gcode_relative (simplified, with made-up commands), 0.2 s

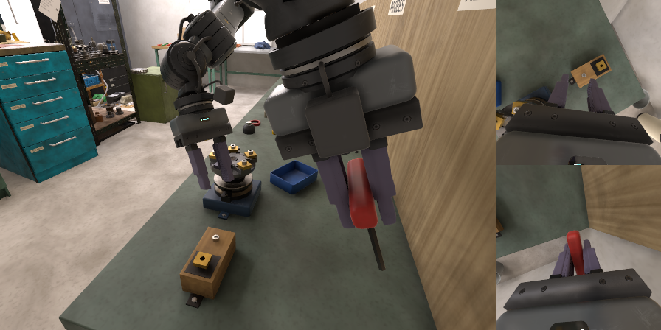R 577 -219 279, 41 2 -91, 91 -1 41, 21. L 360 -54 164, 37 -29 -88, -62 -78 0, 38. Base. Camera 526 -423 424, -24 84 -50, 96 28 1

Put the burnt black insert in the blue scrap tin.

T1 G91 G1 X0.0 Y0.0 Z0.0 A0.0 B0.0 C0.0 S0.4
T2 G91 G1 X-10.3 Y37.6 Z6.5 A-0.2 B-0.1 C6.5 S37.7
